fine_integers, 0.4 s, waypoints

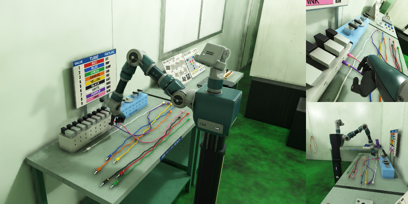R 51 -641 81, 11 -25 -96, -99 -2 -10, 12, tips 17 28 107, 18 66 108, 6 43 73, -10 41 64, -21 39 58. Base. Camera 1305 349 979, -79 -44 -42, -50 86 4
5134,-64088,8138,21449,-21213,3838,1221,1671,2769,10677,1752,6643,10762,626,4338,7281,-990,4069,6369,-2125,3937,5790,0,0,0

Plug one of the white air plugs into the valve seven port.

20208,-64192,6861,20749,-20919,3682,1222,1651,2736,10681,1743,6668,10781,626,4341,7423,-995,4029,6543,-2132,3918,5961,-9,-19,-4
